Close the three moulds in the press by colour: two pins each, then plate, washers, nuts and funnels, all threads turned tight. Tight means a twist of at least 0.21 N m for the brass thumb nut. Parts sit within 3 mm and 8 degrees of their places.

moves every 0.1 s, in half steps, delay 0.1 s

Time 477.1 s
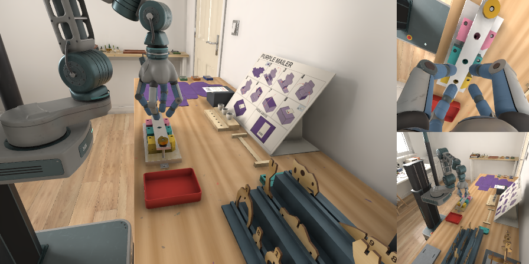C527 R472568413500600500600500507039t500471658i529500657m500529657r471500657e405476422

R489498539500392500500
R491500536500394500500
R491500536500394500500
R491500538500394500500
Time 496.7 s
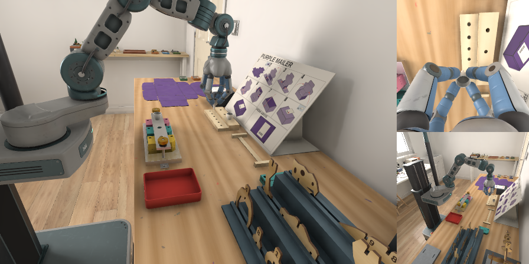C527 R517571455501600501583500444023t500480657i521500657m500522657r479500657e450487434

R409484418498528502500
R409486418498530502500e409470481
R408486416498530502500
R407486418498528502500
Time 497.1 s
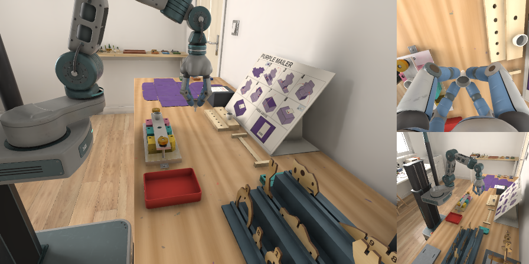C527 R498568438501600500570499428023t500480657i521500657m500522657r479500657e430478428

R410486416498526502500
R416494423498524502500
R423506431498520502500
R443520450498514502500
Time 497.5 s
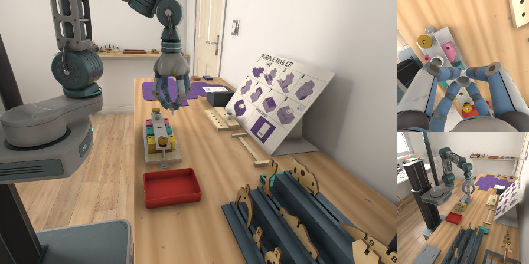C527 R479565421501600500555500416023t500480657i521500657m500522657r479500657e411475426

R470532471
R490530490
R499516496500502502500
hold
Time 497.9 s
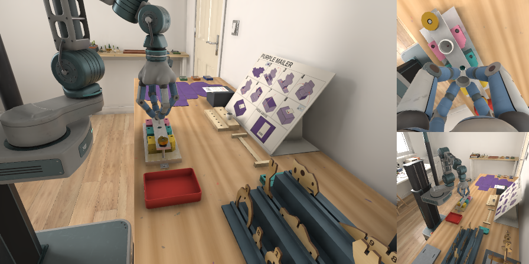C527 R471571414500600500550500413023t500480657i521500657m500522657r479500657e407475426

hold
hold
R500502500
R498506500
R498508502
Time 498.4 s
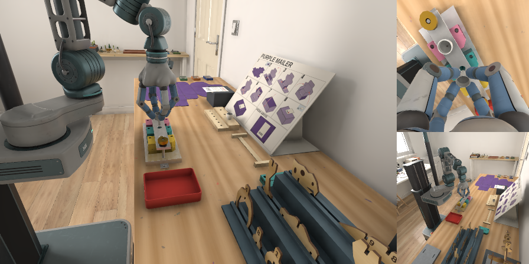C527 R471571414500600500549500413023t500480657i521500657m500522657r479500657e407475426

R498508502
R500508500
R500510500
R500510500
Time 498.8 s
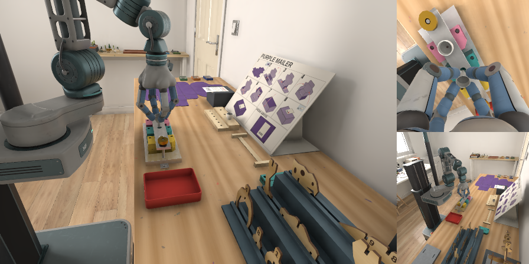C527 R471573415500600500549500413023t500480657i521500657m500522657r479500657e408475426

R500510500
R500508500
R500508500
R500508500
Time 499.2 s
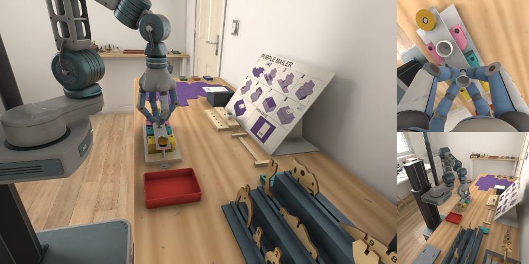C527 R471575415500600500549500413023t500480657i521500657m500522657r479500657e409475426

R500510498
R500510498
R500508500
R500506500
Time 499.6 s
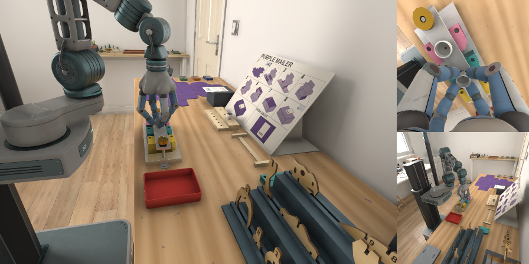C527 R471577414500600500549500413023t500480657i521500657m500521657r479500657e410475426

R500504500
hold
hold
R500498500i494500498m501494498r505500498
Rt500501499i498500499m500498499r502500499
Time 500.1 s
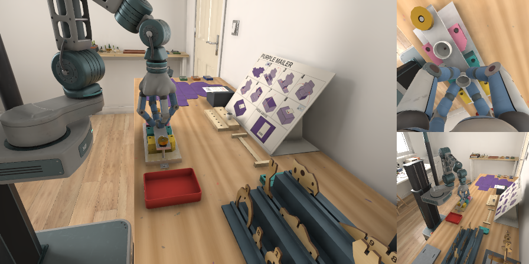C527 R471578414500600500549500413023t500480657i521500657m500521657r479500657e411475426

R500496500t500499500i501500500m500501500r499500500
R500492500t500497500i503500500m500503500r497500500
R500472502t500495500i505500500m500505500r495500500
R507454507500498500500t500493500i506500500m500507500r494500500
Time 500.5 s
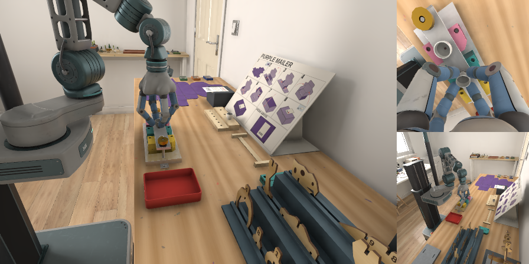C527 R471577414500600500549500413026t500478657i523500657m500523657r478500657e410475426

R539456525500490500500t500495500m500504500
R574470547500484500500
R600488562500480500500
R605500569500476500500
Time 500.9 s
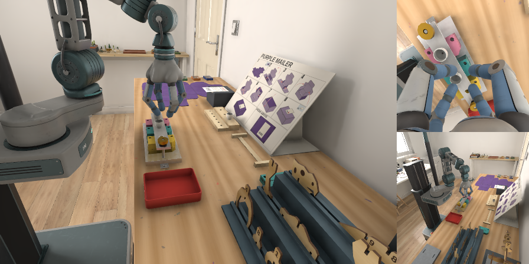C527 R479569420500600500554500416037t500472657i528500657m500528657r472500657e413475425

R607506571500472500500
R610508572500472498500
R610510572502472498500
R610510572502472498500e601546525
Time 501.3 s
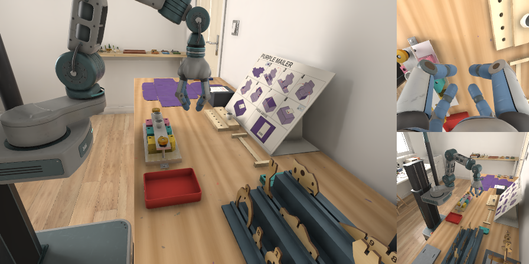C527 R501569434499600499569500427038t500472657i529500657m500528657r472500657e434479427

R609510570502472498500e599554528
R607512571502472498500
R598518562502478498500
R581528549502484498500
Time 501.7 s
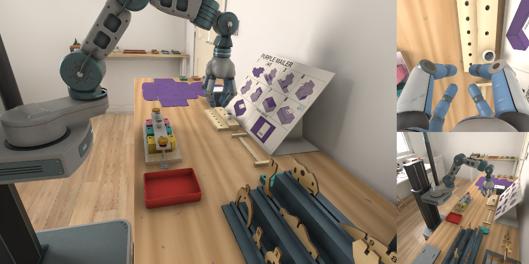C527 R523571450499600499582500443038t500472657i529500657m500528657r472500657e456490433

R551536533502488498500
R525540515
R509536504
R502532500
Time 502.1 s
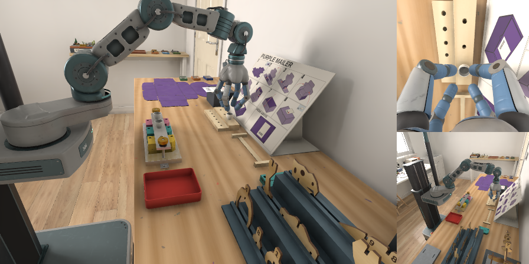C527 R535578457500600499587500450038t500472657i529500657m500528657r472500657e468500436

R500528500
R500526500
R500520500
R500516498
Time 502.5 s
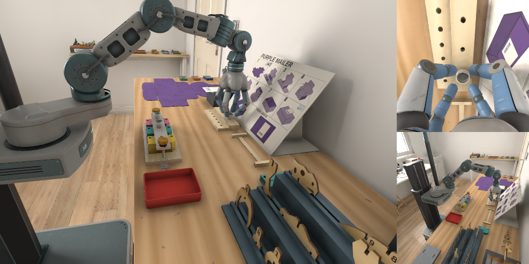C527 R535584457500600500587500450038t500472657i529500657m500528657r472500657e469502436

R500508498
hold
hold
Rt500504500i496500500m500496500r504500500
hold
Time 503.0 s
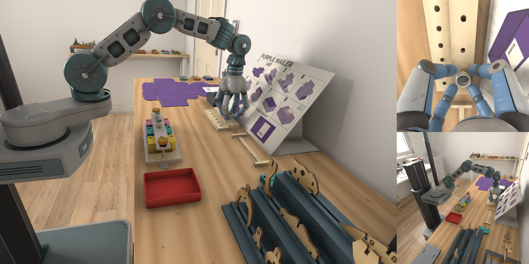C527 R535586457500600500587500450037t500472657i528500657m500528657r472500657e469502436

R500500502i496500500r504500500
Rt500504500i496500500m500496500r504500500
Rt500504500i496500500r504500500
Rt500504500i496500500m500496500r504500500
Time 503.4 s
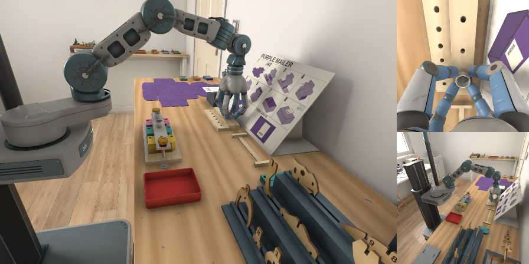C527 R535586457500600500587500450028t500477657i524500657m500524657r477500657e469502436

Rt500504500i496500500m500496500r504500500
Rt500499500i499500500m500501500r501500500
Rt500502499i496500498m500496498r505500498
Rt500506497i491500496m500491496r509500496
Rm500491496
Rt500505498
R502488500m500493497r508500496
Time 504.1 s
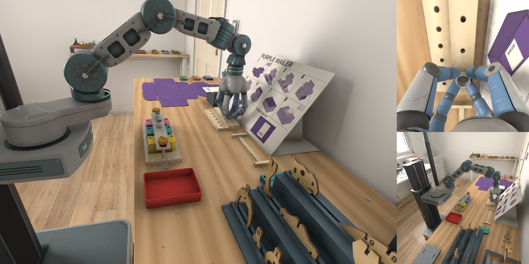C527 R535586457500600500587500450023t500479657i521500657m500521657r479500657e469502436

R500466498
R487446486
R464436464
R440442442500502502500
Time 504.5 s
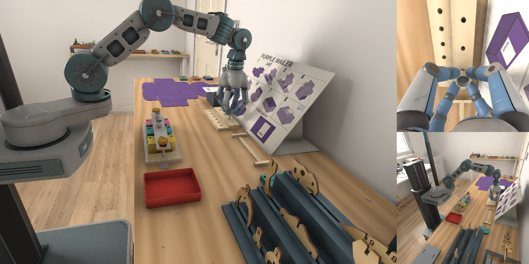C527 R535580456501600500587499450023t500479657i521500657m500521657r479500657e467500435

R422458425500504502500
R414474415500504502500
R409482412498504500500e411450474
R409486412498506500500e410460479
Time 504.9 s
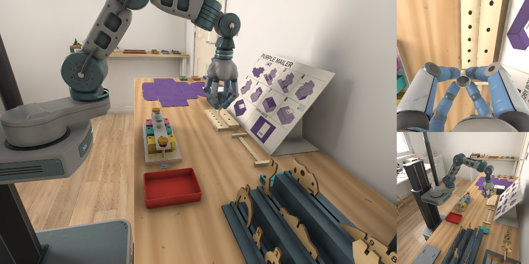C527 R520571442501600501586500448023t500479657i521500657m500521657r479500657e452486428

R408486414
R409486412498504502500
R411486411498506502500
R409486412
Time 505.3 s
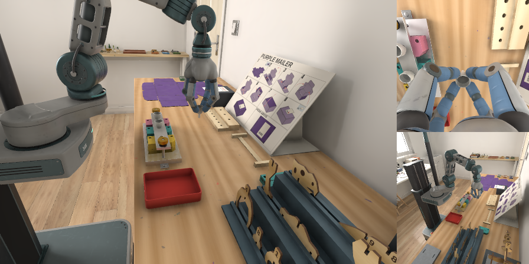C527 R501568424501600500584499446023t500479657i521500657m500521657r479500657e433478423

R409488412498504502500
R417494416498504502500
R427506427498504502500
R445520446
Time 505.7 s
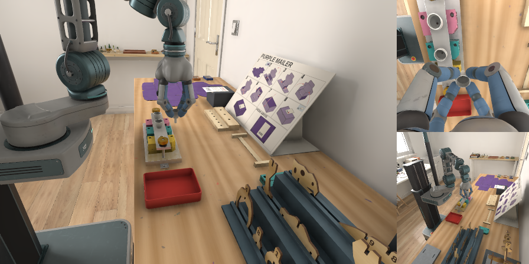C527 R481566404501600500582499443023t500479657i521500657m500521657r479500657e414475422

R470532469
R489530488
R497516496
R500504500500502502500
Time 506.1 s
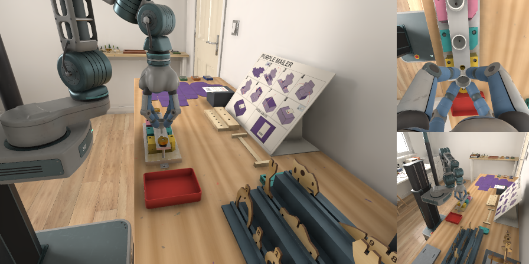C527 R475571398501600500582499442023t500479657i521500657m500521657r479500657e414475422

hold
hold
R500502500
R498504500
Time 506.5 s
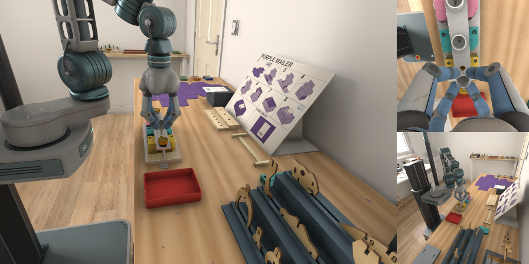C527 R475571398500600500581500442023t500479657i521500657m500521657r479500657e415475422

R498508502
R498510502
R500510502
R500508500
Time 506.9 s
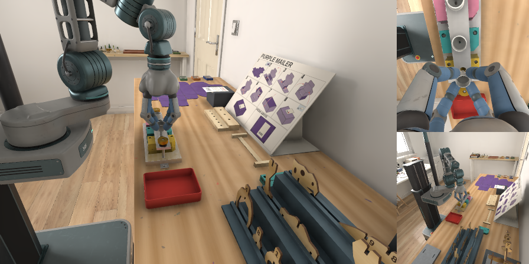C527 R475573399500600500581500442023t500479657i521500657m500521657r479500657e415475422

R500508500
R500510500
R500510500
R500508500
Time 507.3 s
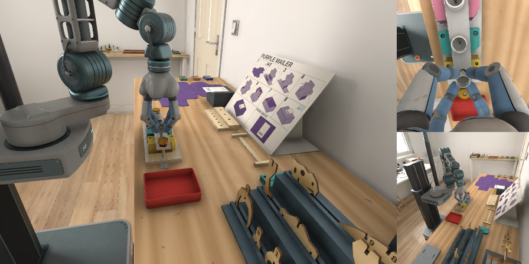C527 R475575399500600500581500442023t500479657i521500657m500521657r479500657e416475421

R500508500
R500510500
R500510500
R500510500
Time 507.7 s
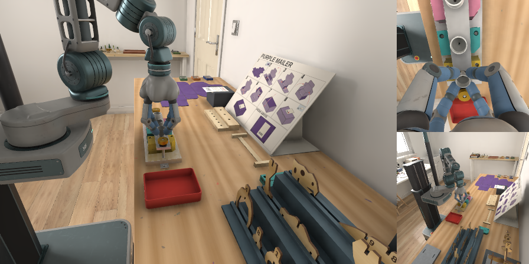C527 R475577399500600500581500442023t500479657i521500657m500521657r479500657e417475421

hold
R500502500
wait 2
Rt500502499i496500498m500496498r504500498
R500498500t500499500i501500500m500501500r500500501
R500496500t500498500i502500500m500502500r498500500
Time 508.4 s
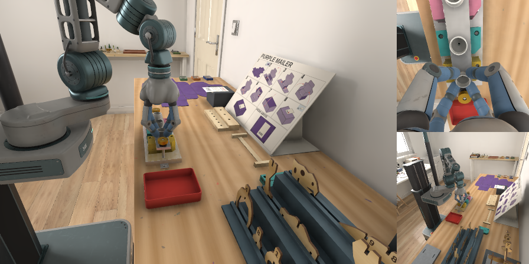C527 R475578399500600500581500442023t500479657i521500657m500521657r479500657e418475421

R500492500t500496500i504500500m500504500r496500500
R500476500t500489500i511500500m500511500r489500499
R500456500t500478500i522500500m500522500r477500500
R496430499t500476500i524500500m500523500r476500500
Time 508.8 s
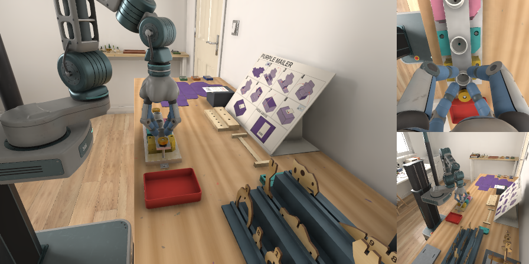C527 R475576399500600500581500442032t500474657i525500657m500526657r475500657e416475421

R494408499t500483500m500518500
R491396498
R491392498
R492400500
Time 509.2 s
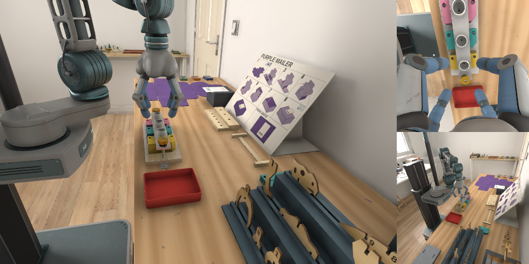C527 R474558399500600500581500442077t500451657i548500657m500548657r452500657e408476424

R494412499
R496434499
R496454499
R498476500
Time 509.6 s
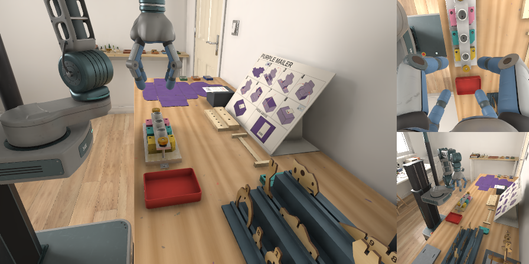C527 R472539398500600500581500442079t500451657i549500657m500549657r451500657e405477425

hold
hold
hold
hold
